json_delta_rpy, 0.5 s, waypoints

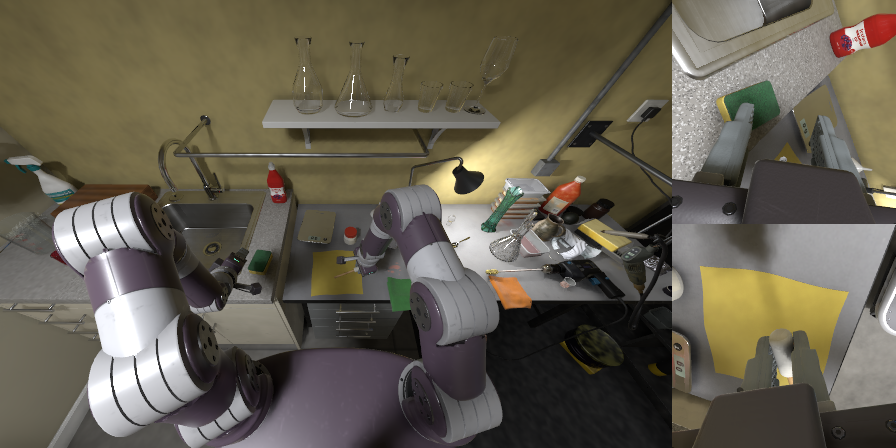R 471 -95 936, 28 6 -96, -91 -30 -28, 17. L 418 311 1079, 82 12 -57, 52 -58 63, 51. Base. Head 0 48. Camera 21 1 1690, 67 0 -74, 0 -100 0

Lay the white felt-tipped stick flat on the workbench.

{"right": {"position": {"x": 7.2, "y": 53.6, "z": -64.0}, "rotation": {"roll": 6.4, "pitch": 15.0, "yaw": -10.8}, "grip": 0.14}, "left": {"position": {"x": -0.1, "y": -0.1, "z": -0.3}}}
